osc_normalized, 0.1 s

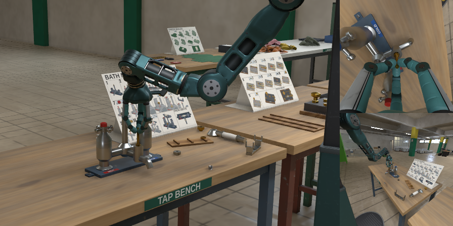R 536 48 1008, -1 1 -100, -24 97 2, 3, tips 0 -9 152, 10 6 152, -8 5 152. Base. Camera -269 1492 1465, 42 -88 -24, -90 -43 1

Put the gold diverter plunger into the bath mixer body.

[-0.001, 0.005, -0.044, 0.000, 0.000, 0.000, 1.00, 0.000, 0.000, 0.000, 0.000, 0.000, 0.000, 0.000, 0.000, 0.000, 0.000, 0.000, 0.000]
